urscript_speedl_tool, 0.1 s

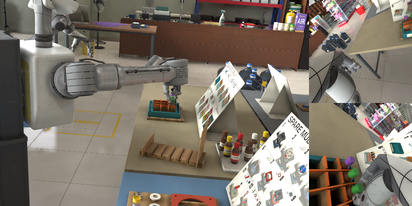R 139 568 1750, 18 98 -10, 72 -7 69, 9, tips 16 32 134, 17 67 136, 7 48 70, -11 45 62. L -378 409 1942, 0 100 0, -79 0 -61, 104, tips 9 10 133, 25 -112 135, 7 -113 135, -11 -113 131. Base. Camera 655, 2 32 95, 100 -7 0

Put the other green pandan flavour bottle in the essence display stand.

speedl(in_tool([0.000, 0.000, 0.000, 0.00, 0.00, 0.00]), a=5) # right
rq_move(225) # right
set_thumb([-0.010, -0.022, 0.000]) # right
set_index([-0.010, 0.021, -0.001]) # right
set_middle([0.000, 0.000, 0.000]) # right
set_ring([0.000, 0.000, 0.000]) # right
speedl(in_tool([0.000, 0.000, 0.000, 0.00, 0.00, 0.00]), a=5) # left
rq_move(0) # left
set_thumb([0.000, 0.000, 0.000]) # left
set_index([0.000, 0.000, 0.000]) # left
set_middle([0.000, 0.000, 0.000]) # left
set_ring([0.000, 0.000, 0.000]) # left
set_base([0.000, 0.000, 0.00])
